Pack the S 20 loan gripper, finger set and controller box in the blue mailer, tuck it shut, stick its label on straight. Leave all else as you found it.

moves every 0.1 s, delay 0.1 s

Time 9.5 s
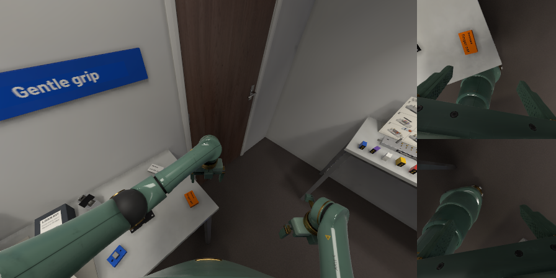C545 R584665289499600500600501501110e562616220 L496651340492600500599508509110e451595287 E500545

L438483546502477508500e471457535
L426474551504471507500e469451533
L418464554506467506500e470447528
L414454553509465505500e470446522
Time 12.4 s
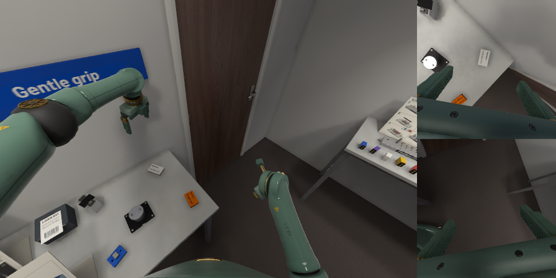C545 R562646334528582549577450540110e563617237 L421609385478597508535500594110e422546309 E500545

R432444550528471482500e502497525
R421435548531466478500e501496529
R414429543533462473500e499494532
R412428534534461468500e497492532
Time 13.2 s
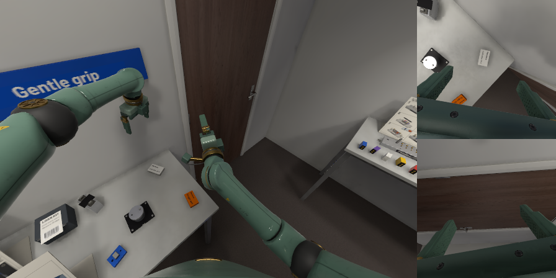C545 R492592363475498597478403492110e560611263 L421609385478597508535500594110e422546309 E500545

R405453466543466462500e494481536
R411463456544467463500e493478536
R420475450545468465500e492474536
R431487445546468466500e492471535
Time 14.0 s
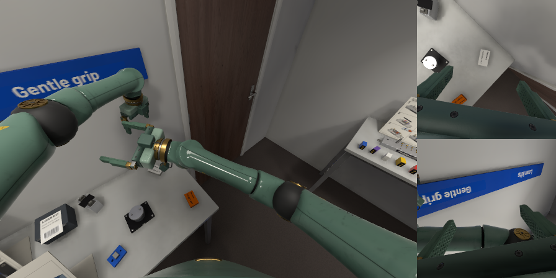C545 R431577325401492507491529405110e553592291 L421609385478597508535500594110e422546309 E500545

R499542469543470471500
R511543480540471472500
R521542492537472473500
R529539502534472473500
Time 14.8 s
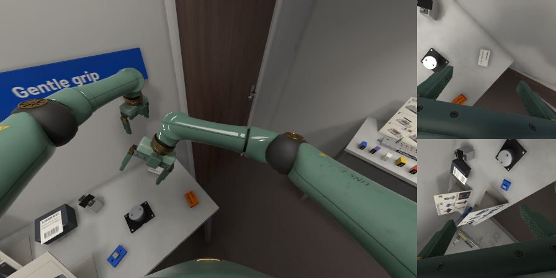C545 R447610319444579474581558502110e546564306 L421609385478597508535500594110e422546309 E500545

R541506527519481478500
R538501527516484479500
R535497525514486481500
R531494523511488484500
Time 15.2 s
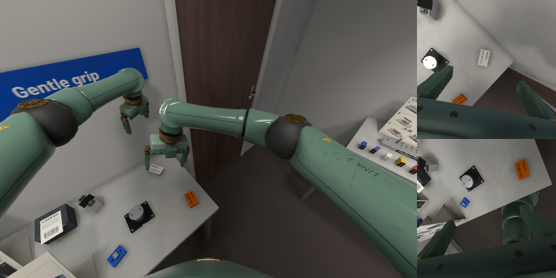C545 R464612331477597487590526536110e543554308 L421609385478597508535500594110e422546309 E500545

R526493519509490486500
R520493515507492489500
R515493511505495492500
R510495507503497494500
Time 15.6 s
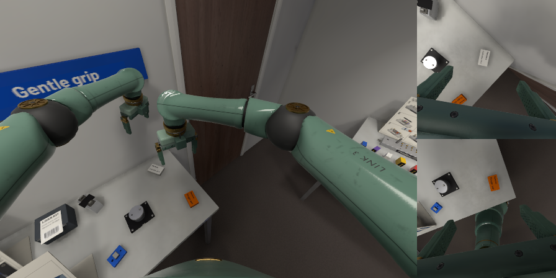C545 R475610339496600498586504550110e542548309 L421609385478597508535500594110e422546309 E500545

hold
hold
R500499499
hold
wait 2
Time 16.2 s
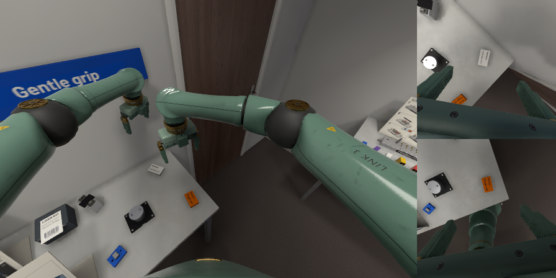C545 R476609340500600500586500552110e542546309 L421609385478597508535500594110e422546309 E500545

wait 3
R501500499 L500500499
R501503499e501507500 L500503499e498506499
R500508499e500512500 L500507499e498512499
R500512499e500515500 L500512500e500516499
R499514500e500517500 L500515500e500520500
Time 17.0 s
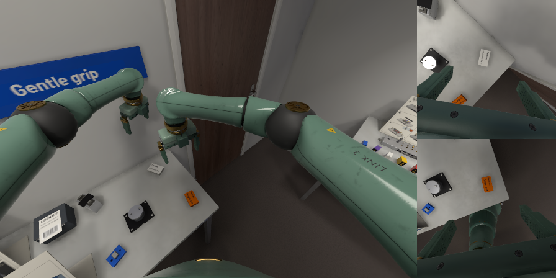C545 R477609340500600500586500552110e542546309 L420609385478597508535500594110e422546309 E500545

R500518500e500521500 L501519500e499524500
R500522499e500525500 L500522499e498527500
R501525499e501526500 L500525499e499528500
R500527500e500526500 L500526500e501528500
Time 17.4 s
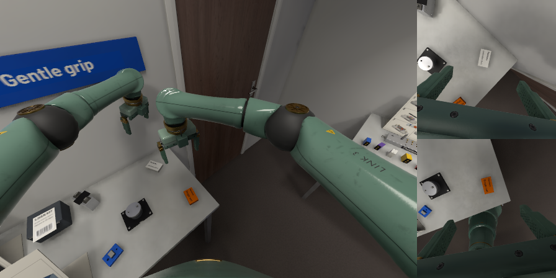C545 R476609340500600500586500552110e542547309 L420609384478597508535500594110e421547309 E500545

R500526500e500525500 L501525500e500527500
R500522499e501524501 L501523500e498525500
R500521499e501524501 L500522499e497525500
R500520500e501522501 L500520499e497524500
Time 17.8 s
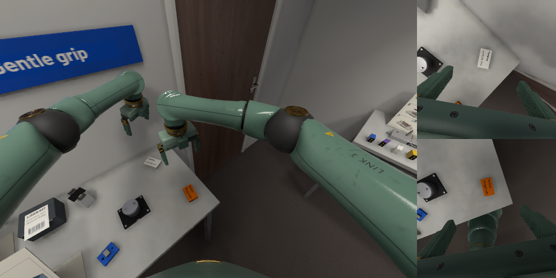C545 R476610339500600500586500552110e542548308 L421611384477597508535500594110e421549308 E500545

R500521500e501522501 L500520499e498524500
R500520499e501521502 L500520500e498523500
R500521499e501522502 L500522500e498524501
R501522500e501523502 L500522499e497525501
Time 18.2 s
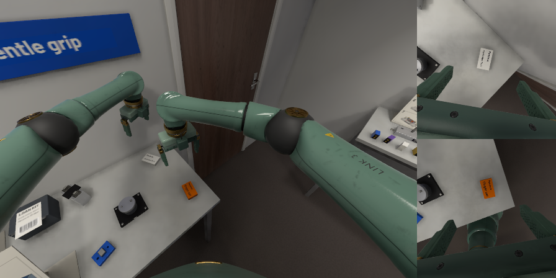C545 R476611339500600500586500552110e542549308 L421611383478597508535500594110e420551308 E500545

R500521500e501522502 L500521499e497524500
R500520499e501520502 L500519500e497522501
R500519499e501520503 L500519499e497523501
R500519499e501521503 L500519499e497523501
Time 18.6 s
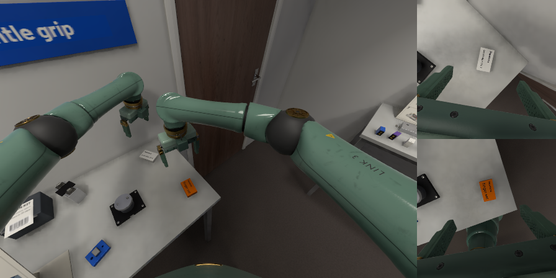C545 R477611338500600500586500552110e543549308 L421611382477597508535500594110e419552307 E500545

R500519499e501520503 L500519500e497522501
R500519499e501520503 L500519500e497522501
R500519500e501520503 L500519499e496523501
R501518500e501519503 L500519499e496522501
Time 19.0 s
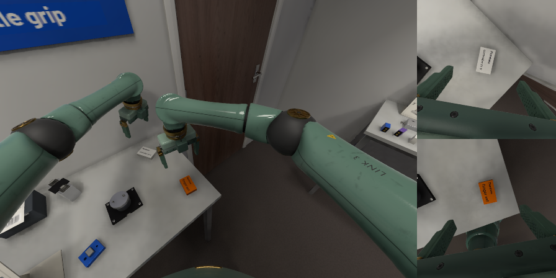C545 R476611336500600500586500552110e543549308 L421611381477597508535500594110e418553306 E500545

R501518500e502519503 L500519499e497521501
R500518500e501518503 L501518499e497521501
R500518499e501518504 L500517499e497521502
R500517499e501518504 L500517500e496521502
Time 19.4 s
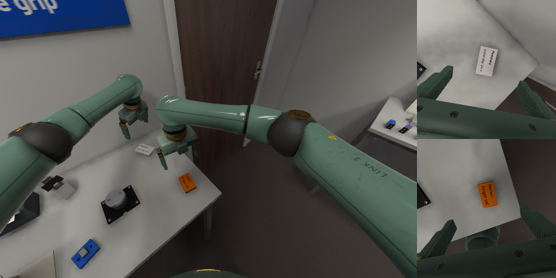C545 R476611335500600500586500552110e544550308 L421612379477597508535500594110e416555304 E500545

R500519500e502520504 L500519500e496522502
R500519500e501520504 L500519500e496523502
R500518499e502519505 L500518499e496523502
R500518499e502518505 L500517499e496522502
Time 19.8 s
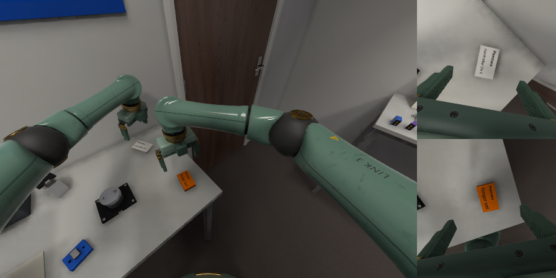C545 R476611333500600500586500552110e544550307 L420611377477597508535500594110e414556303 E500545

R500519499e502519505 L500518499e496522502
R500518500e502518505 L500518500e496523502
R500517500e502518506 L500518499e495523502
R500516499e502517506 L500516499e495523502
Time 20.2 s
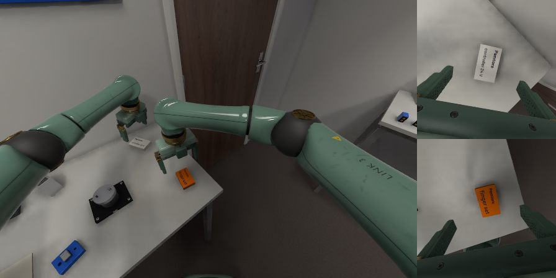C545 R476610331500600500586500552110e545549307 L420611375477597508535500594110e412558301 E500545

R500513499e502515506 L500513499e495521503
R500509499e502510505 L500509499e496516502
Le498509501
hold
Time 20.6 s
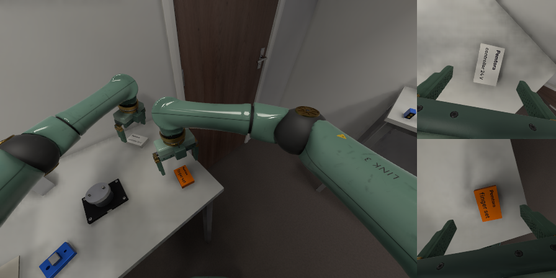C545 R476608328500600500586500552110e546548307 L420608372477597508535500594110e410559299 E500545

R501500499
hold
hold
hold
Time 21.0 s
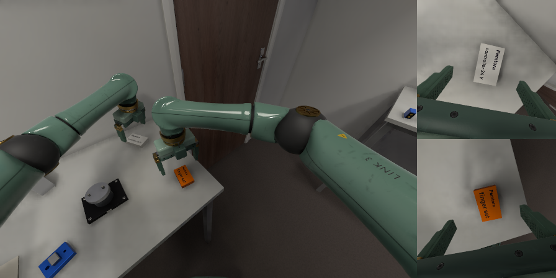C545 R477608328500600500586500552110e546548307 L420608372477597508535500594110e410560300 E500545

R501509499500499500484 L499508501500499500487
R502517499500499500470 L498516503500499500475
R503520499 L497520504
R503518499 L497518504
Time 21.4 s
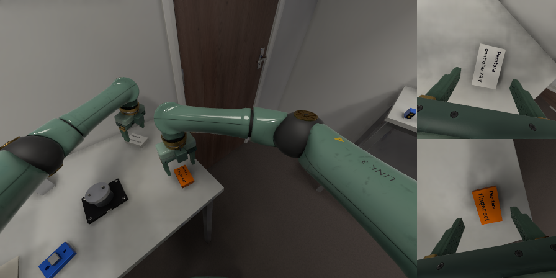C545 R477613328500600499585500552080e546551307 L420613373477597508534500594085e411561300 E500545

R501511499501500500500 L498510502501499500500
R500503499
R500500499
hold
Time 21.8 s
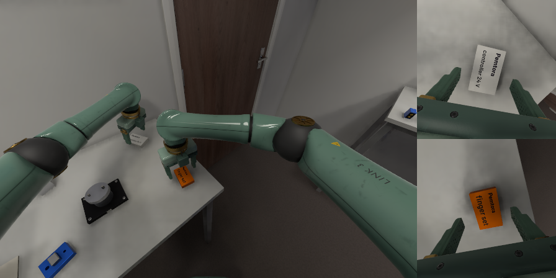C545 R478617328500600500585500552080e547554306 L419617374477597508533500594085e413562300 E500545

hold
hold
R500505499 L499505500
R500511499 L498511501
R500516499 L497516501
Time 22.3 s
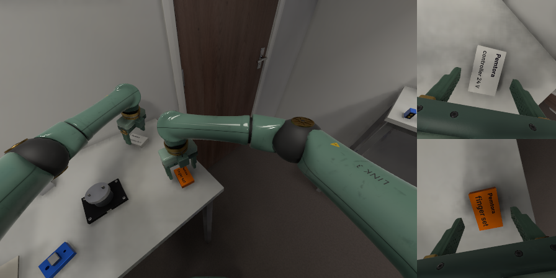C545 R478618328500600500585500552080e547554306 L419618375477597508533500594085e413562300 E500545

R500518500 L496517501
R500516500 L496515501
R501512499 L497511500
R501506499 L499506500
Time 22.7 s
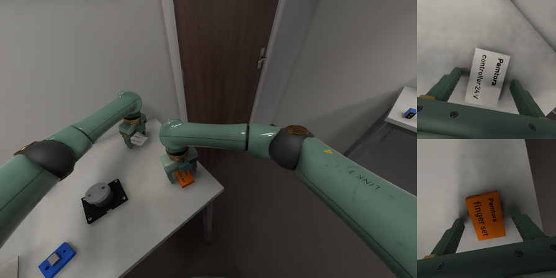C545 R478625328500600500585500552080e546558305 L417625375477597508533500594085e415565300 E500545

hold
R500500500
R500500500500500500460 L500499499500500500460
R500500499500500500460 L500500499500500500460
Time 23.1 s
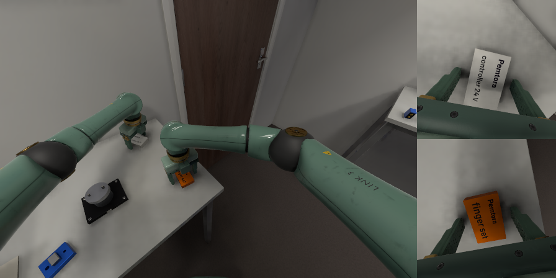C545 R478627328500600500585500552080e546559305 L417626375477597508533500594085e415565300 E500545

R500499499500500500460 L500500499500500500460
R500499499500500500460 L500499499500500500460
R500499500500500500490 L500499500500500500490
R500499500500500500490 L500499500500500500490
R500499499500500500490 L500499500500500501490
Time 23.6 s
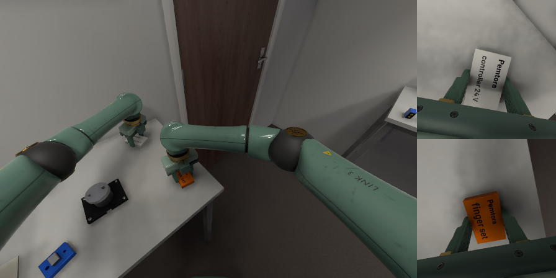C545 R478627328500600500585500552049e546559305 L417626375477597508533500594054e415565300 E500545

hold
L500500499500500500500
R500500500
hold
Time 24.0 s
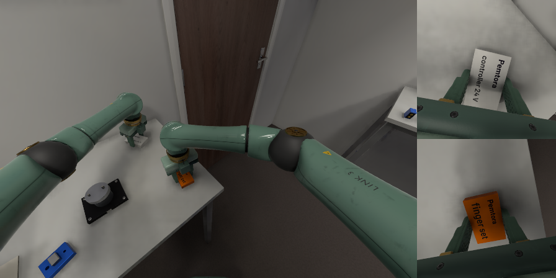C545 R478627328500600500585500552049e546559305 L417626375477597508533500594054e416565300 E500545

hold
hold
R500491499 L503491499
R500481499 L505481498
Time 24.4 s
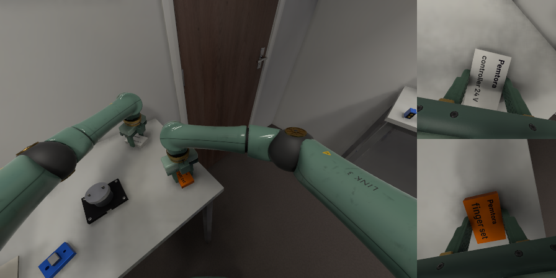C545 R478626328500600500585500552049e545559305 L417626375477597508533500594054e415565300 E500545

R500468500 L508467497
R501458500 L510458495
R506453498500501500500 L512453494500501500500
R514454498501503500500 L514454492499502500500
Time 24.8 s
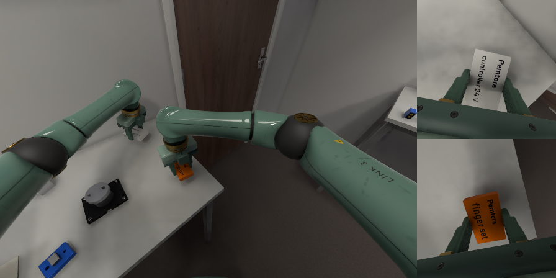C545 R478612328500600501585500552049e547552307 L421611374477597509533500594054e412562300 E500545

R527461497502506501500 L518465488499506500500e492486500
R538469496503509501500 L521478484499510500500
R545477496503511501500 L525487480499513499500
R548483496503511501500 L528489477499516499500
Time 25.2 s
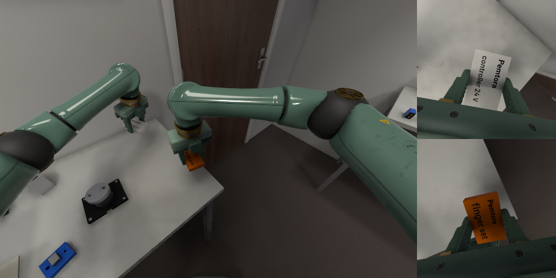C545 R490597327498600505590499543049e560540309 L428599369478597511544500590054e408557300 E500545

R549485496503512501500 L530489475499517500500
R549486495503512500500 L532489474499518500500
R550485495504512500500 L533489473498518499500
R550485496504512501500 L532490473498518499500
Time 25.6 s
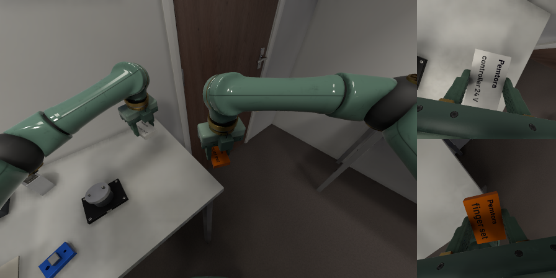C545 R511590325498599511596499527049e581533307 L441594358482597516565500576054e404557298 E500545

R550485496504512501500e545492480 L532489473499518500500
R549486496503511500500 L532489473499518500500
R547486496503511500500 L533490473499518499500
R543487496503510501500 L532489473499519499500e507497504
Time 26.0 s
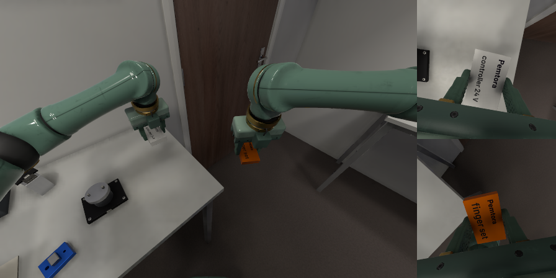C545 R532584324499598517599499511049e601529298 L455590347486597519583501556054e404555298 E500545

R533490497503508501500 L532489473499519500500e510497506
R522494498502506500500 L533490473499518500500e512495507
R511497499 L532490474498518500500e512491508
L532489474499518499500e512485508
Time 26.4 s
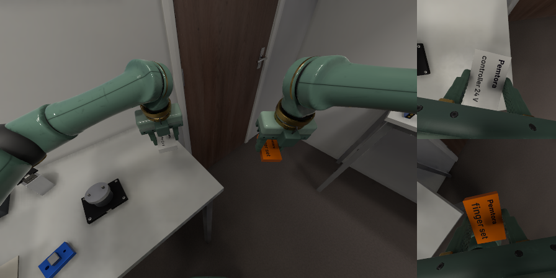C545 R544580323500598521600500500049e613527289 L468585336492597521595501532054e407553300 E500545

L531490473499518499500
L531490474499517499500
L525492479499513500500
L517494485499510500500
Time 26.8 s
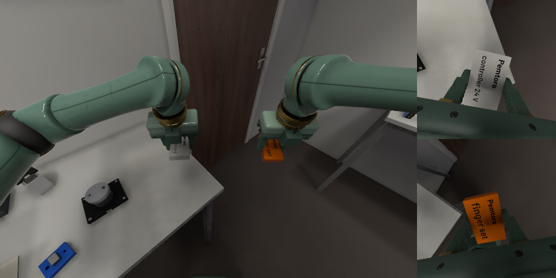C545 R544580323500598521600500500049e614527289 L482581326498598521600500507054e413548304 E500545

L508496493
hold
L500500499
hold
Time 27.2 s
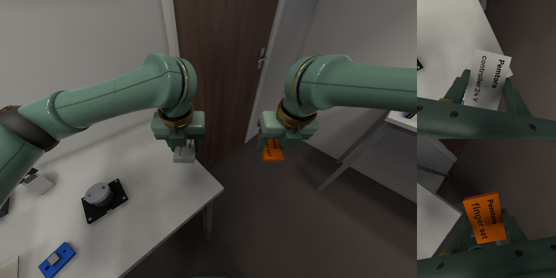C545 R544580323500598521600500500049e614527289 L485580323500598521600500501054e416546305 E500545

hold
hold
B497502501
B491507505
B485510509
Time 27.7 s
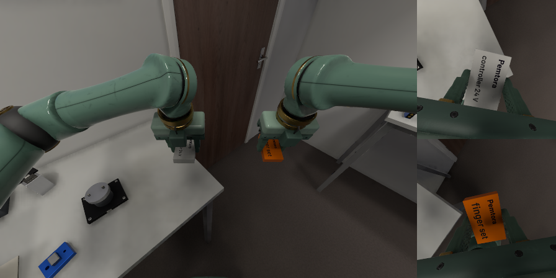C545 R544580323500598521600500500049e613527288 L485580323499598520600500501054e416546304 E500545

B485510508
hold
hold
B499500501
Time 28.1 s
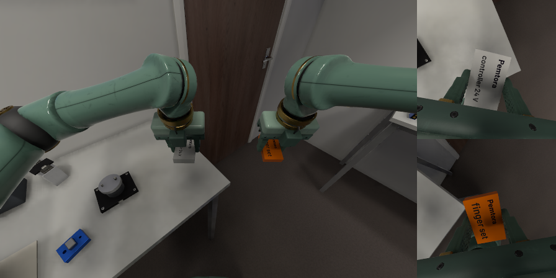C545 R545580323500598522600500500049e615527290 L485580323500598521600500501054e417547306 E500545

B497501502
B496502502
B496503502
B496504502
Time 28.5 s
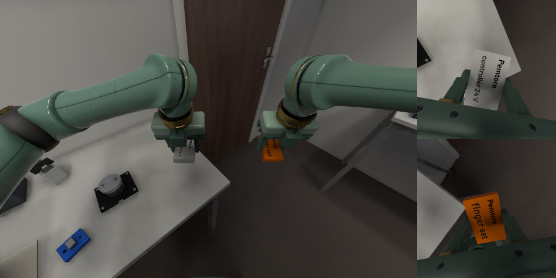C545 R544580323500598521600500500049e614527289 L485580323499598521600500501054e416546305 E500545

B495504503
B494504503
B493504504
B493505504
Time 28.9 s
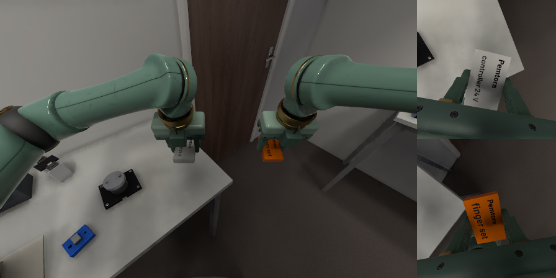C545 R544580323500598521600500500049e614527288 L485580323499598520600500501054e416546305 E500545

B492505504
B492505504
B492506505
B491506505
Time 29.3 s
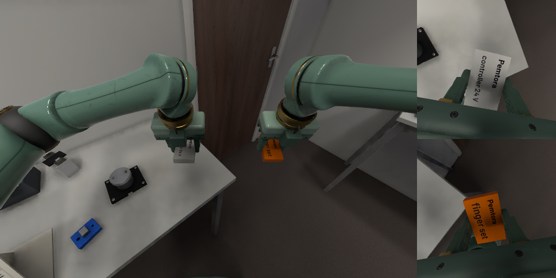C545 R544580323500598521600500500049e614527288 L485580323499598521600500501054e416546305 E500545

B491506505
B491506505
B491506505
B491506505
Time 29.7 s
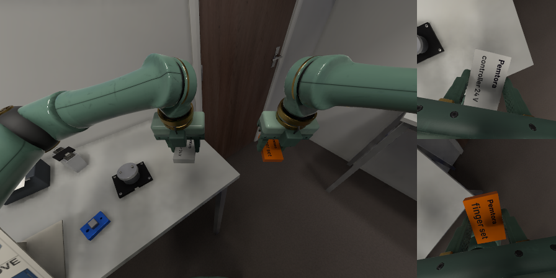C545 R544580323500598521600500500049e614527289 L485580323499598521600500501054e416546305 E500545

B491506505
B491506505
B492506504
B493505504
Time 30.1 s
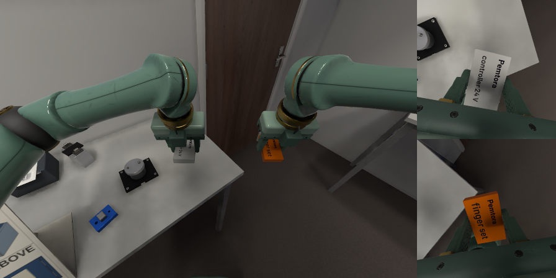C545 R544580323500598521600500500049e614527289 L485580323499598521600500501054e416546305 E500545

B493504504
B493504504
B494504503
B495504503
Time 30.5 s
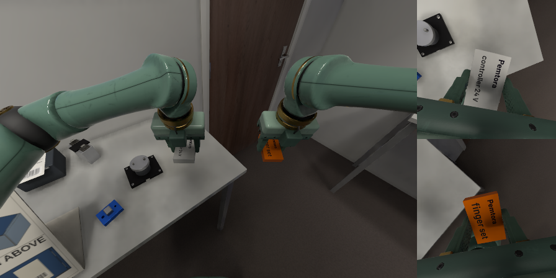C545 R544580323500598521600500500049e613527289 L485580323499598521600500501054e416546305 E500545

B495503503
B496503502
B497502501
B498501501
